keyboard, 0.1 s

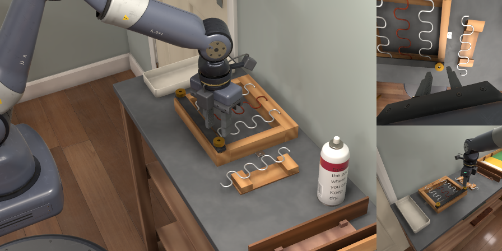R 3 880 1076, 0 100 1, 72 0 -69, 38. Camera 985, -4 63 78, 100 7 0

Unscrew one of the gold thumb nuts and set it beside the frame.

> f5 s1 e7
